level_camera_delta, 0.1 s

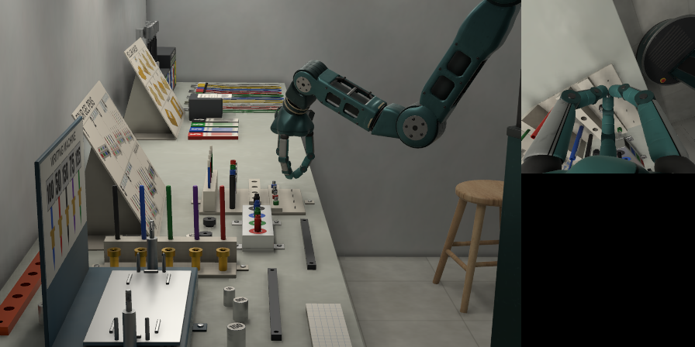R 77 508 1966, 0 100 0, 53 0 -85, 2, tips 0 -10 152, 9 5 152, -7 4 152. Base. Camera 564, 0 25 97, 100 -1 0

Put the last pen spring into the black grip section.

R493468478500500500498t500503498i497498498m504497498 B500500500
